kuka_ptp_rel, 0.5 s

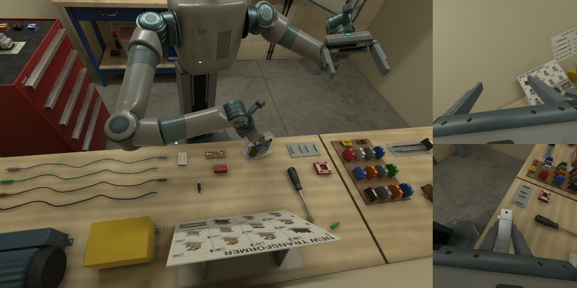R joints 74 29 -78 113 -93 63 -13, 522 63 118, -4 61 -79, 100 6 0, 36. L joints 44 56 -8 140 -126 63 22, 595 259 445, 88 -46 -7, -46 -86 -22, 128. Torso joints 721. Base. Camera 900 -340 775, -51 27 -82, 38 92 6

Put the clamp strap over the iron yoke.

R: PTP_REL {A1 -0.50, A2 -1.15, A3 -1.69, A4 -0.76, A5 -1.55, A6 -1.52, A7 0.46}
R: GRIP(22.4)
L: PTP_REL {A1 0.13, A2 -0.03, A3 -0.06, A4 0.02, A5 0.00, A6 0.09, A7 0.04}
